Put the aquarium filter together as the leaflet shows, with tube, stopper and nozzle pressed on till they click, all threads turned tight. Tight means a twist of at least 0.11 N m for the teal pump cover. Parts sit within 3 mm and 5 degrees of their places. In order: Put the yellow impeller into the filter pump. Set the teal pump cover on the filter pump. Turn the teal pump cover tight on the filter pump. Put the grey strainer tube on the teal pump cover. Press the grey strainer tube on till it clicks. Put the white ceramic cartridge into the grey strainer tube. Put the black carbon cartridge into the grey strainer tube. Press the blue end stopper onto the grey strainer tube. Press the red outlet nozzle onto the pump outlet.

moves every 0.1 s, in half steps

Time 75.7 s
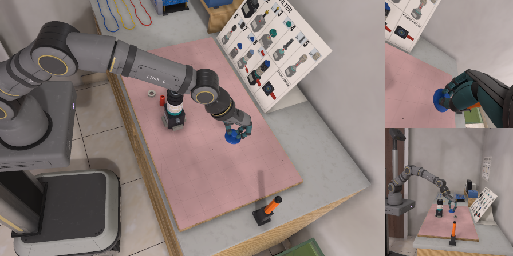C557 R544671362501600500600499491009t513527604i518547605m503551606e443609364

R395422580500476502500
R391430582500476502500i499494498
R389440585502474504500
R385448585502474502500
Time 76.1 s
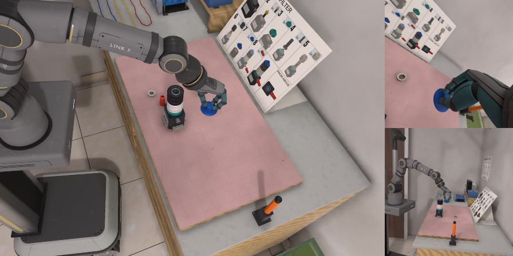C557 R525659377501600500600499506009t513528604i518547605m503551606e425595366

R385462585500476502500
R389474583500478502500
R410496569500480504500
R436514548500484504500
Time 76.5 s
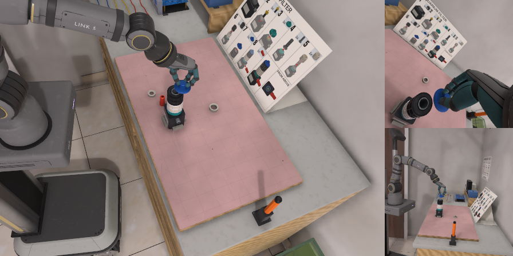C557 R508655389501600500598499518009t513528604i518547605m503551606e407589369

R466518527
Rt500509497i500496498m501494497
R496502502
R500500500
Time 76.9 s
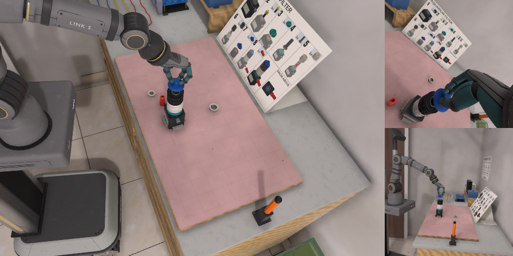C557 R503657392500600500598500522009t513527604i518547604m503551605e405588369

Ri499497499
hold
hold
hold
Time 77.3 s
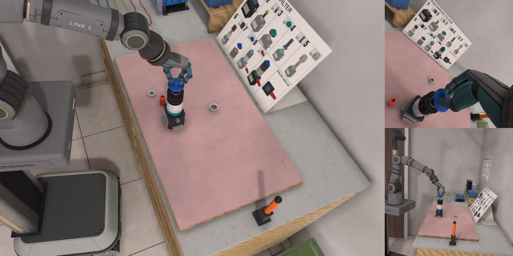C557 R503657392500600500598500522009t513527604i518547605m503551605e405588369

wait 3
R502500498
hold
hold
R502502500
R502506500
R500510502
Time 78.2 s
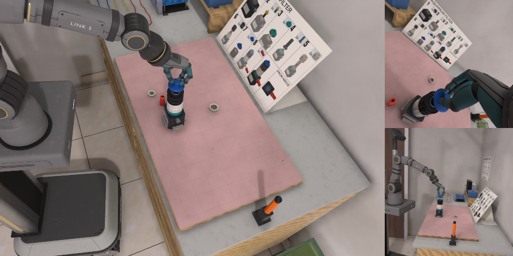C557 R503658392500600500598500522009t513527604i518547605m503551605e405588369

R500514500
R500514502502500498500
R500514500
R500514500
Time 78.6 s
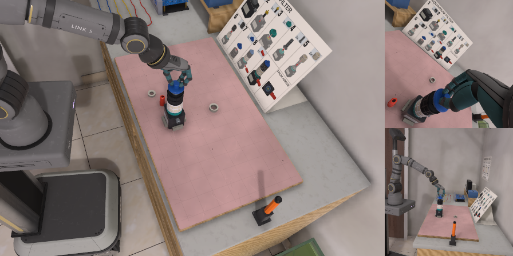C557 R503660393500600501598499522009t513527604i518547605m503551605e406588369

R500514500
R502514500
R502514500
R502512500
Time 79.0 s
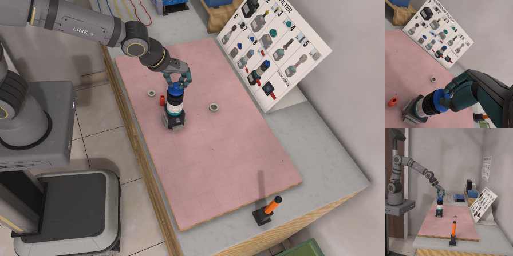C557 R503663393500600501598499522009t513527604i518547605m503551605e406589369

R500512500
R500512500
R500514500
R502512498
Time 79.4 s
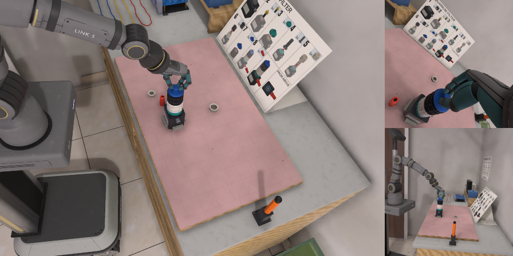C557 R503665393501600501598499522009t513527604i517547605m503551605e407589369

R502514498
R502518498t499512497i500496499m500494498
R502522498t499513496i500495499m500493498
R502526498t499514496
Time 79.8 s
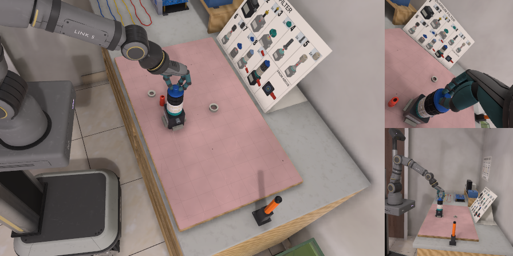C557 R503665393501600501598498522009t513527604i518546605m503550605e408589369

R502528498i500495498
R502532498t501514495i499493497m501494498
R504502500
R504502498
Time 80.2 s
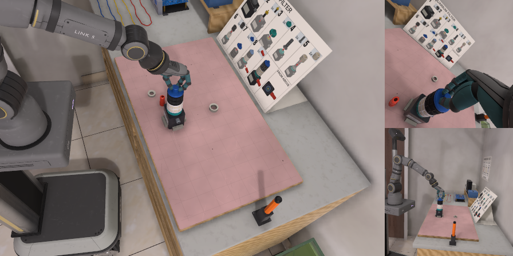C557 R503665393500600501598500522008t513527604i518546605m503550605e408589369

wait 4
R502502498t500509498i500496499m500496499
R502500498t500502500i500499500m500499500
Rt500499500i500501500m500501500
Rt500499500i500502500m500502500
Rt500498500i500502500m500502500
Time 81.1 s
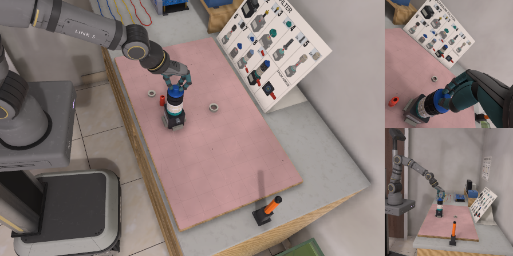C557 R503665393501600501598499522012t513525605i518547605m503552605e407589369

R502496498t500498500i500503500m500503500
R500476498t500493500i500511500m500506500
R500456500498498500500t499486500i500519500m500512500
R491448511490492497500t499484500i500520500m501516500
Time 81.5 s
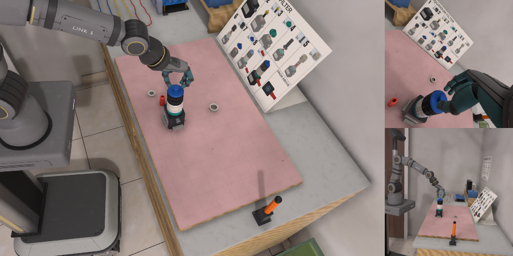C557 R503662393501600500598499522025t513519605i518556605m503558605e406588369

R480462528482484496500t500489500
R465498551471474491500i500506500
R450540571463466489500
R447578575456462484500
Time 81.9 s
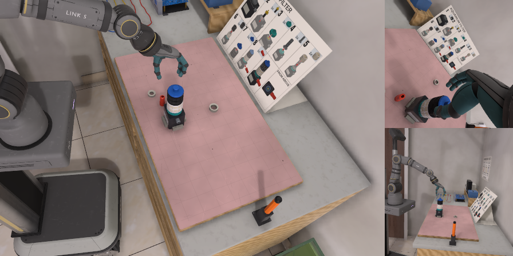C557 R498660400506599485594499535049t513509605i518570605m504570605e402588370

R448600573456460480500
R459608558458460478500
R468608545462462477500
R477600530468466479500
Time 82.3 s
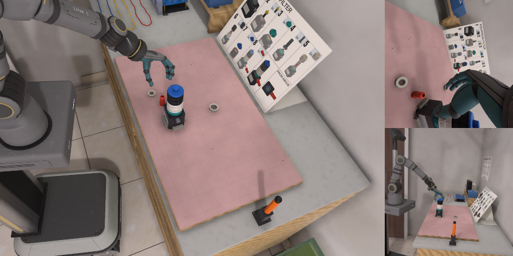C557 R490680411526589462581501558049t513508605i518570605m504571605e407589373

R486586519476472480500
R495562511485478485500
R500534504
R502512500498494496500
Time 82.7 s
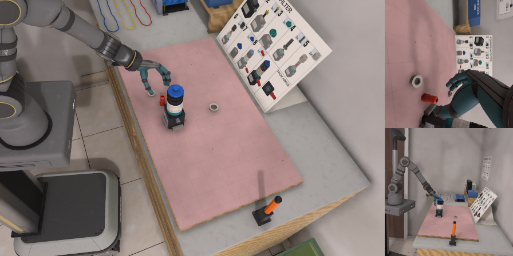C557 R489690413538582458574500567049t513508605i518570605m504571605e415592377

hold
hold
hold
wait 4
R504520496t500507500i500495500m500495500
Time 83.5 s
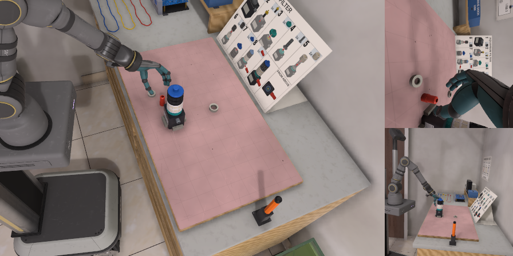C557 R489690413539582458574500568049t513509605i518570605m504571605e415592377

R507540493i500489500m500489500
R511548487i500493500
R514542483t499505500i500495500m500495500
R514532483t499504500i500497500m500497500
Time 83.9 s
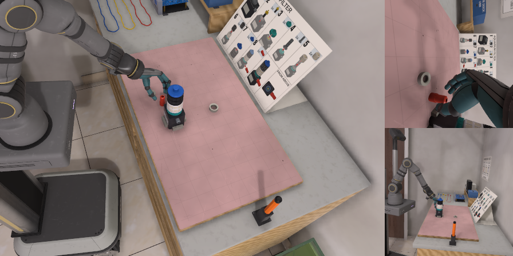C557 R491698411539582458574500568033t513516605i518561605m504561605e422594378

R511524487t500504500
R507512491t500502500m500498500
Rt501507498i500495499m500497499
R502500498t500501500i499500500m499500500
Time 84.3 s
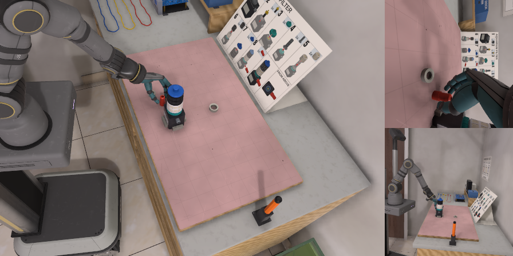C557 R492700409539582458574500568027t513519604i518558605m504559605e425596378

Ri500501500m500501500
Rm500501500
Rt500502500i500498500m500497500
Rt500505500i500496500m500495500
Rt500506500m500495500
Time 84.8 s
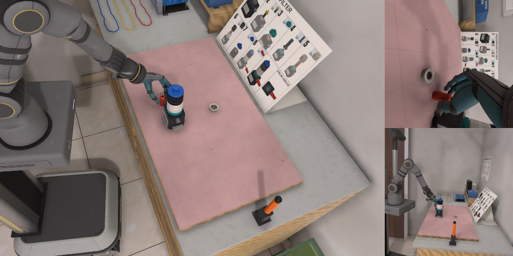C557 R492700410539582458574500568023t513521605i518557605m503557605e425596378

Rt500505500i500496500m500495500
Rt500504500i500496500m500495500
Rt500504500i500496500m500495500
Rt500505500i500496500m500495500
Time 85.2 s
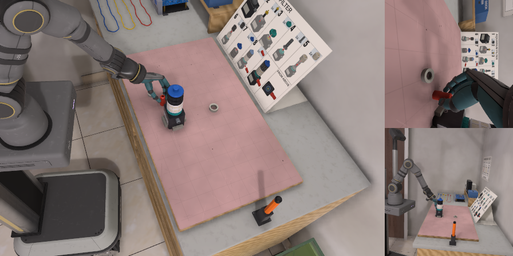C557 R492700410539582458574500568014t513526605i518552605m503551606e425596378

Rt499500500i500496500m500500499
Rt500503499i500499500m500499499
Rt500508498i500497499m500497499
Rt501514496i500495498m500495499
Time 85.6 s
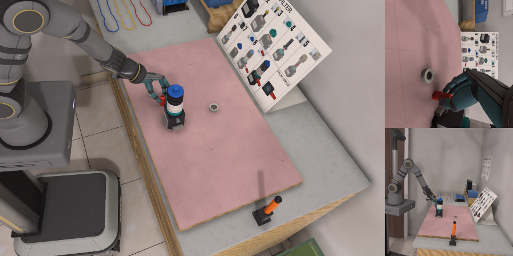C557 R492700410539582458574500568012t513526605i518551605m503551605e425596378

Rt501511497
R500494498t501511497i500494498m500495498
R502470498505502506500t501510497
R504442496511504511500i499494498
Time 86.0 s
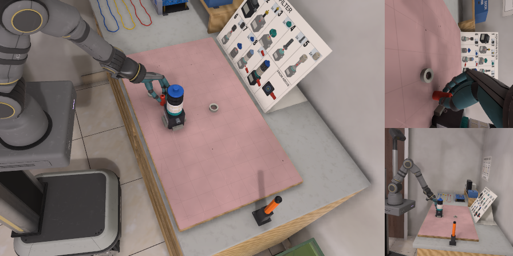C557 R492699409538582458574500567010t513528605i518551605m503550606e423595378

R503428494517506514500
R503432494520506516500
R503438494518506516500
R506442495517504514500
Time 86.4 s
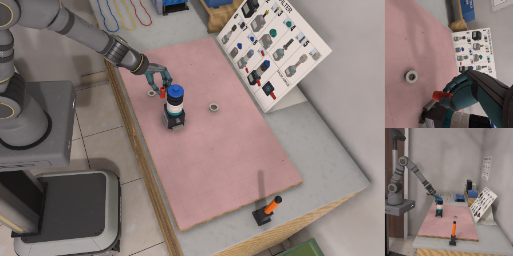C557 R492687409528589466576501565010t513528605i517551605m503550606e413590374

R506442495517504514500
R507442491517506512500
R507442491519506514500
R507442489519504514500
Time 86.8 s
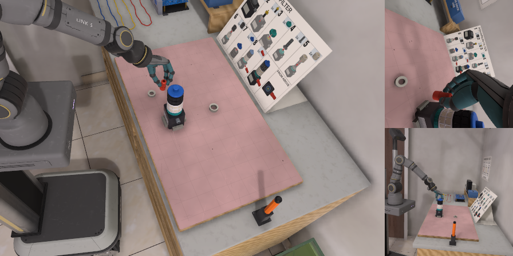C557 R493677408520595474578500562010t513528605i517551605m503550606e407589371

R507444489519504514500
R507442489517504514500
R510428481524506518500
R515400470534508525500
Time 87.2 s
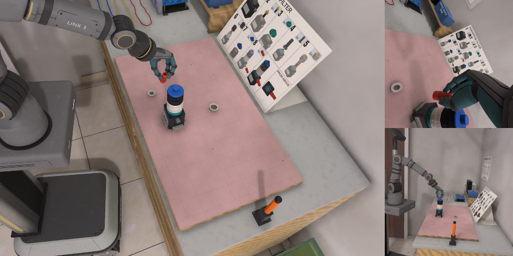C557 R494667406511598485580500560010t513528605i517551605m503550606e403588370

R526378451545510530500
R534372435549512534500t500512496i500493498m501494498
R542394416549512532500t500513495i500492497
R551428399547512530500t500514495i500491497m501494497
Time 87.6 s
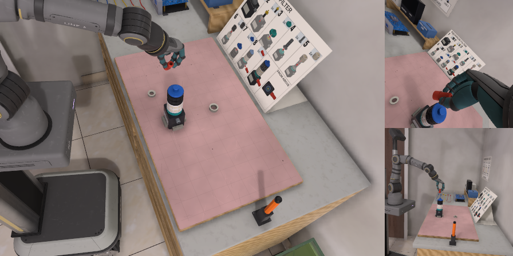C557 R498646397492599512584500554010t513528605i518551605m503550606e405588368

R554482391547512530500
R552538389549512530500e592534429
R545588403551512529500e593546417
R537620420553514527500
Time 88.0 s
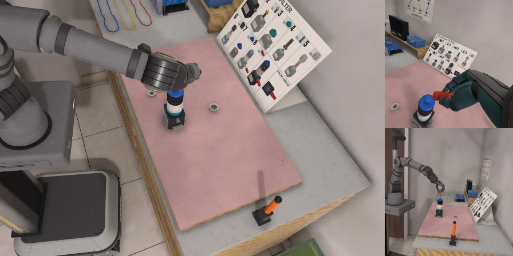C557 R507648380477588541588500548010t513528604i518550605m504550605e420593357

R527640443553514525500
R518650460553514525500
R512652475552514523500
R507650485552514523500
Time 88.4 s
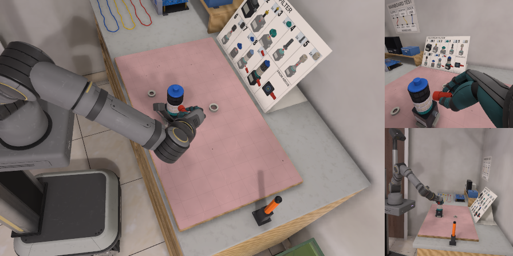C557 R511673372469566569591500541010t513528604i518550605m504550605e435607343

R501636494548512520500
R500612500539510514500
R498576502527508510500
R498540502
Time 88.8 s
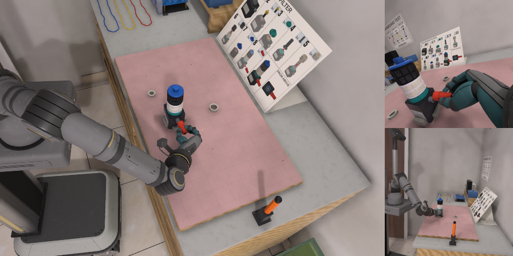C557 R511691372468544584593500536010t513528604i518550605m504550605e443625333

hold
hold
hold
hold
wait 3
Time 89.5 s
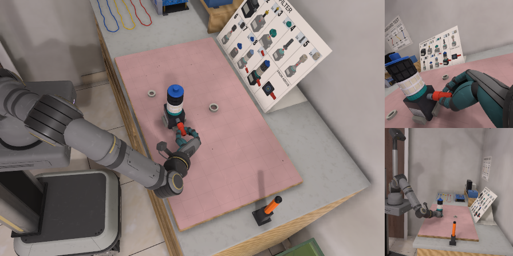C557 R511694372469541586594500534010t513528604i518550605m504550605e443626333

hold
R500500502498498500500
R497500506496498498500
R495500511494496497500
R495500513494498497500
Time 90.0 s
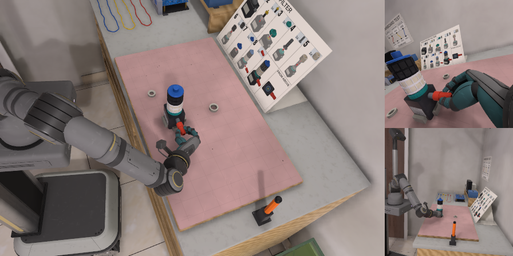C557 R510695373468543584593500535010t513528604i518550605m504550605e443626333

R495500513
R495498513
R495498513
R497498512
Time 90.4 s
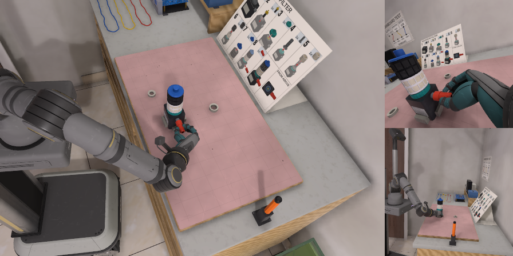C557 R510695375468545584593500536010t513528604i518550605m504550605e443624334

R495500513
R493500515
R494500517
R494498517
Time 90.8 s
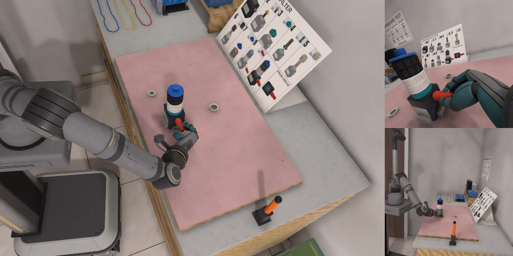C557 R509695377468545584593500536010t512528604i518550605m504550605e443623334

R494500519
R492500521t502514496m500494498
R492500521
hold
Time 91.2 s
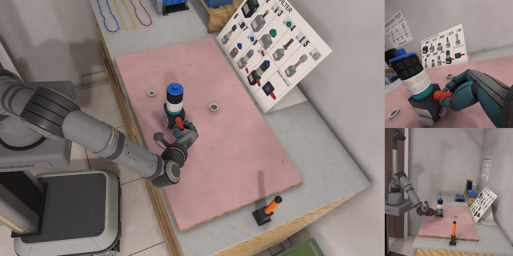C557 R509694378469545584594500535009t512528604i518550605m503550605e442622334

R500500502500500500500
R500502498
hold
hold
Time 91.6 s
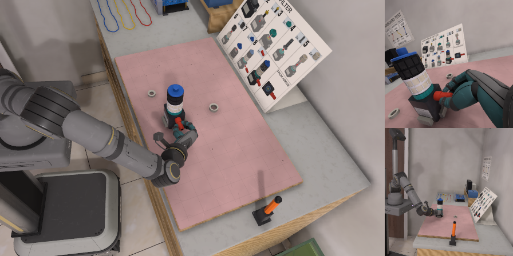C557 R509694378469545584594500535009t513528605i518550605m503550606e442623334

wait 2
R500500500500498502500t502511497i499493498m501495498
Rt501504499i499497499m500498499
Rt500499500i500501500m500501500
Rt500499500
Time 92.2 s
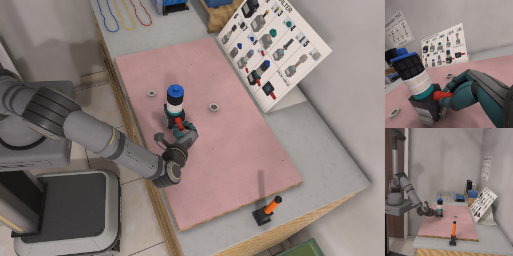C557 R509695378468545583593501536012t513527605i518552605m503551606e443623335

Rt500498500i500502500m500502500
R502498496t500498500i500502500m500502500
R508490479t500495500i500505500m500506500
R516478458t500490500i500511500m500510500
R524468434t500486500i500515500m500515500
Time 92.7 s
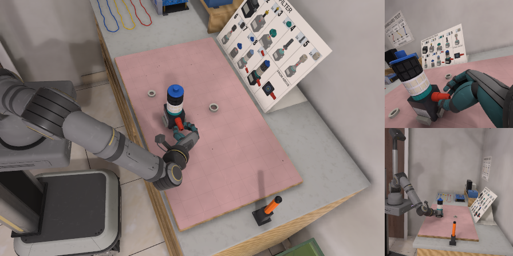C557 R510693375468545583593500536022t512522605i518557605m503557606e443623334

R529462421t500483499i500518500m500517499
R529464423t500485499i500514500m500515499
R523470440
R513482463t500495500
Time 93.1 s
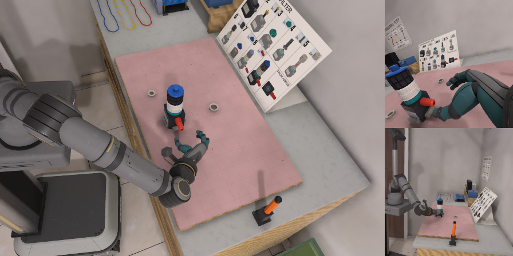C557 R515687362468545583593501536057t512505604i518575605m503575605e443626332

hold
hold
hold
hold
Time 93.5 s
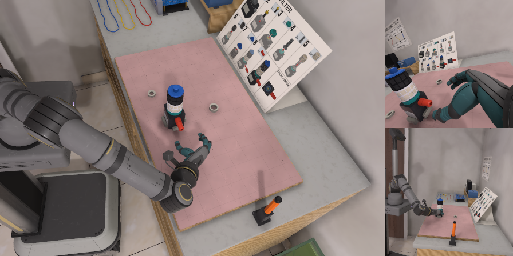C557 R515686360468545583593501536061t512503604i518576605m503576605e443627332

hold
hold
hold
hold
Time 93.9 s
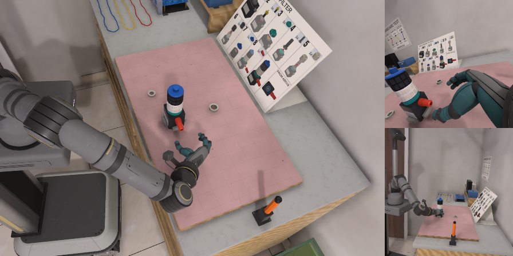C557 R515686360468545583593501536061t512503604i518576605m503576605e443627332

hold
hold
hold
hold
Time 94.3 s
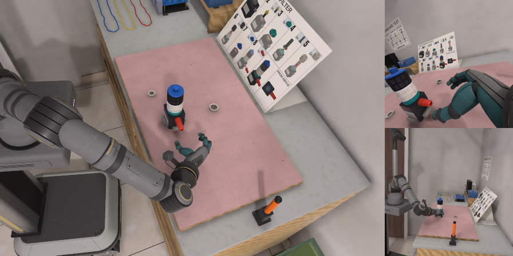C557 R515686360468545583593501536061t512503604i518576605m503576605e443627332

done
